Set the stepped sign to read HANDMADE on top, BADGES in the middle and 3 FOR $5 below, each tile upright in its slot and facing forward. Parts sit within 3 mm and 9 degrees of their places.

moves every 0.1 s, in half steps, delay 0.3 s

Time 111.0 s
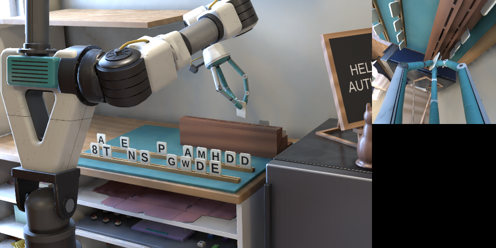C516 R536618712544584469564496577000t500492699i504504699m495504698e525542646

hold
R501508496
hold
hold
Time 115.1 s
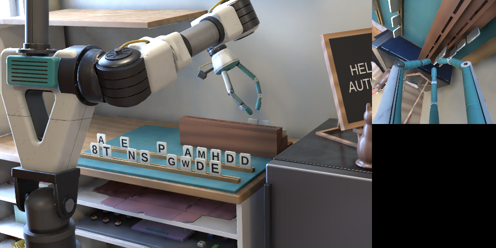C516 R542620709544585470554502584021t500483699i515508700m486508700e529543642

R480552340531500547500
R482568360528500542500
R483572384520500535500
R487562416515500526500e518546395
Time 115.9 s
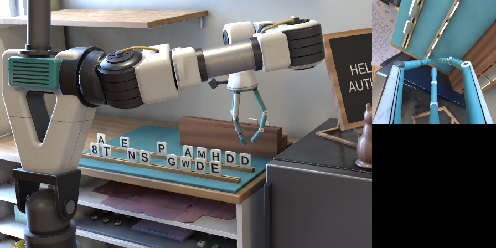C516 R534633669505600498552499586021t500483699i515509700m486508700e557554583

hold
R498500499
hold
hold
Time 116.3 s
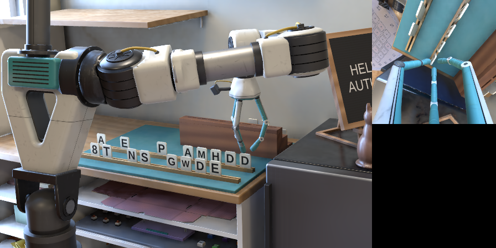C516 R533636665500600500552500586021t500483699i515509700m486508700e557556577

hold
R498514499
R498528499t500502500i497498500m503498500
R498540499t500505500i495497500m505497500
R500542497
R500534497502500501500t500505500i495497500m505497500
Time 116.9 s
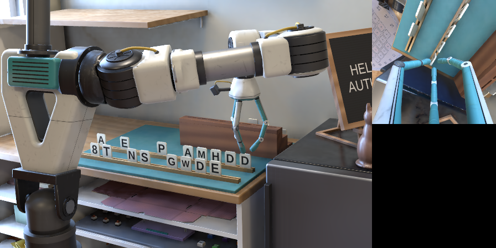C516 R533637665500600500552500586021t500483699i515509700m486508700e557556578

R498524496t500505500i495497500m505497500
R498514496t500505500i495497500m505497500
Rt500499500i499499500m505497500
R500504497t500504498i495496497m505496497
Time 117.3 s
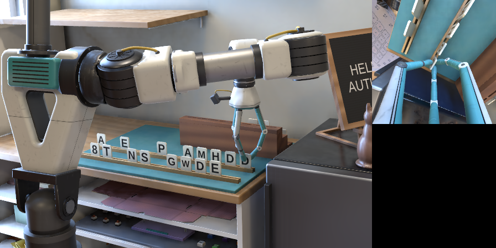C516 R533643665500600500552500586008t500489699i509505700m492505700e557558578

Rt500511496i488492494m512492494
R500498497t500518493i481489490m517489490
R500492497t500518493i481488491m518488491
R500480497
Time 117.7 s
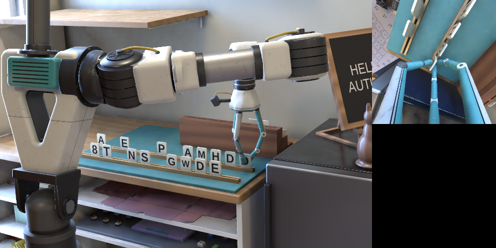C516 R533644665500600500552500586002t500490699i506504699m495503700e557559578

R500464500t500516494m517487491
R499436502500504500500
R500408506500514500500e497468513
R499388517500534500500
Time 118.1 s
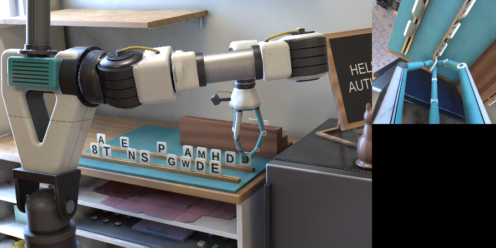C516 R533643665500600500552500586000t500492699i505504699m496504699e557559578

R500382531500558500500
R499396548499586502500i483487491m517486491
R500420562499610502500e488456576
R501450571499628502500e486458585
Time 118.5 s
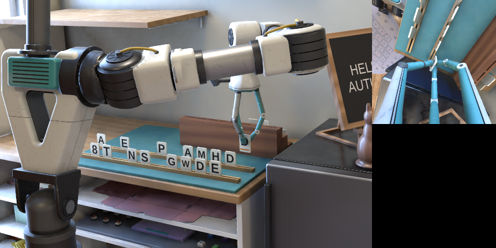C516 R533628667500600501561499580000t500492699i505503699m496503699e557555578

R501474577500638500500
R501490579500642500500
R500498581500644500500
R500500581500644500500e475482592
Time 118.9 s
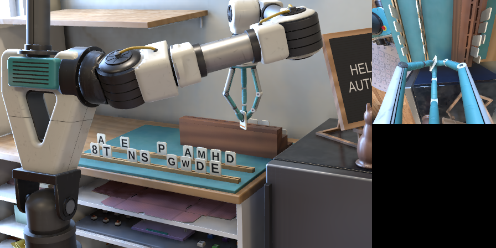C516 R533616677499600500595501531000t500492699i505503699m496503699e555547587

R500500581501644498500e472484589
R501500579501644498500i484486492m516485491e469484589
R501500579501644498500e466488587
R501500579501644498500e464492587
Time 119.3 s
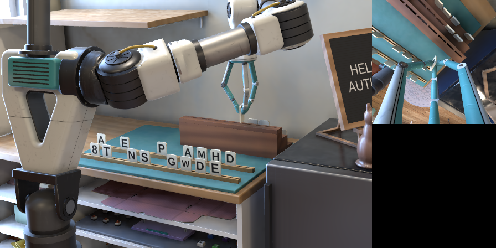C516 R533615691499600499588500453000t500492699i505503699m496503699e552544600

R500500578501642498500e460492592
R501500574500636500500e458496587
R502504569500626500500
R502512557503604500500
